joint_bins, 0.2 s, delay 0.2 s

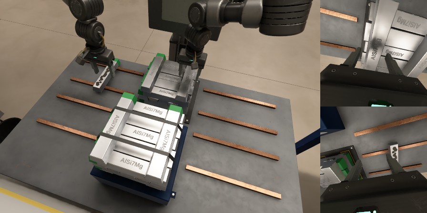R joints 117 39 -117 121 -71 13 -10, 458 -272 205, 0 0 -100, -1 -100 0, 70. L joints 112 9 -104 137 -67 7 37, 335 87 187, 0 0 -100, -1 -100 0, 70. Torso joints 789. Base. Camera 936 121 788, -54 -15 -83, -29 96 2

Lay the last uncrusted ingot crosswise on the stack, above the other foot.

128 128 128 129 128 128 128 161 130 150 120 122 124 131 99 161 128 128 128 128
